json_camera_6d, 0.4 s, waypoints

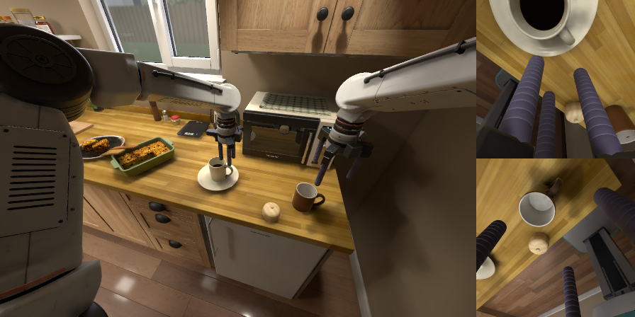R 290 45 549, 0 79 62, 96 17 -22, 116. L -41 2 694, 0 79 62, 73 -42 54, 44. Camera 590, 0 -79 -62
{"right": {"position": [0.290, 0.045, 0.549], "rotation": [0.282, -0.591, 0.756, 0.960, 0.172, -0.223], "gripper": 0.116}, "left": {"position": [-0.041, 0.002, 0.694], "rotation": [-0.687, -0.450, 0.571, 0.727, -0.424, 0.541], "gripper": 0.044}}

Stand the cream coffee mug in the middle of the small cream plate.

{"done": true}
